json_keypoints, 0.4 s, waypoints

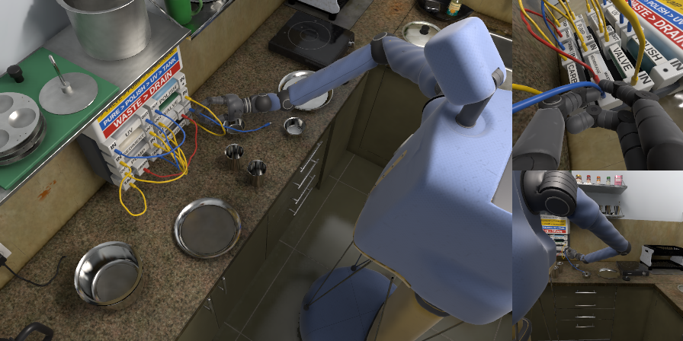R 912 -75 190, 67 74 6, 29 -34 90, 0, tips 0 -7 170, 15 10 175, -15 -25 119. Base. Camera 107 768 1502, 30 -47 -83, -84 -54 0
{"arm": {"points": [831.0, -163.9, 182.1, 908.7, -72.0, 180.9, 914.5, -78.7, 198.8], "thumb": [0.0, -6.8, 169.8], "index": [15.2, 10.4, 174.6], "middle": [-15.2, -25.1, 119.0]}, "base": [0.0, 0.0, 0.000]}

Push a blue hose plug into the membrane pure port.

{"arm": {"points": [831.0, -163.3, 182.5, 908.7, -71.3, 181.3, 914.5, -78.1, 199.2], "thumb": [0.0, -2.4, 168.2], "index": [15.2, -2.5, 169.0], "middle": [-15.2, -25.7, 119.2]}, "base": [0.1, -0.2, 0.000]}
